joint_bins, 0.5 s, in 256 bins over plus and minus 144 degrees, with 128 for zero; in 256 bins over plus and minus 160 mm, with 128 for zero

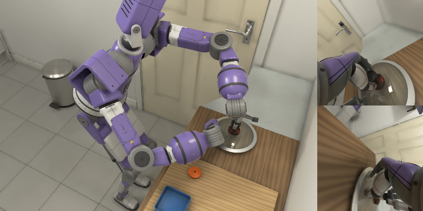R joints 72 24 -58 88 -89 65 72, 481 59 32, 40 46 -80, -75 66 0, 27, tips 12 18 124, 14 76 125, 6 43 73, -10 40 65. L joints 118 13 -111 76 83 -105 158, 535 118 85, 1 0 -100, 11 -99 0, 34, tips 14 -21 124, 23 -71 125, 6 -71 125, -10 -44 55. Torso joints 430. Base. Camera 637 -804 1098, -33 61 -72, 88 47 0

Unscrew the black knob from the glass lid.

128 128 128 128 128 128 128 68 128 128 128 128 128 128 128 128 128 128 128 128 130 131 126 138 121 132 120 108 124 141 130 129 119 130 128 120 129 128 128 128 128 128 128 128
